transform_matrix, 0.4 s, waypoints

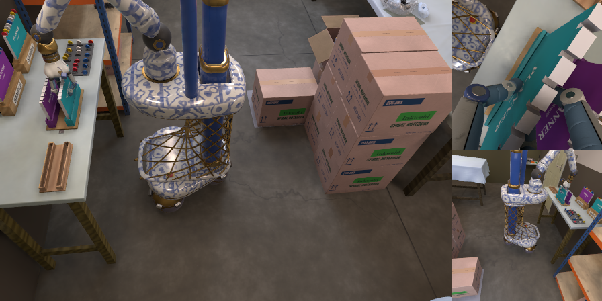R 449 85 875, -7 24 -97, 100 6 -5, 6, tips 0 -14 146, 4 8 142, -7 8 143. Base. Camera -19 1178 1915, -12 -58 -80, -99 12 6
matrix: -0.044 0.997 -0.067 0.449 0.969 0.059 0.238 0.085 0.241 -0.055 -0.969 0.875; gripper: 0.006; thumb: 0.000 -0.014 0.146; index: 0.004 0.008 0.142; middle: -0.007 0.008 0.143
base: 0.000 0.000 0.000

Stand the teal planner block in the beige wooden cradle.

matrix: -0.043 0.997 -0.070 0.449 0.959 0.061 0.277 0.081 0.281 -0.055 -0.958 0.861; gripper: 0.000; thumb: 0.000 0.003 0.137; index: -0.006 -0.004 0.133; middle: 0.005 -0.003 0.134
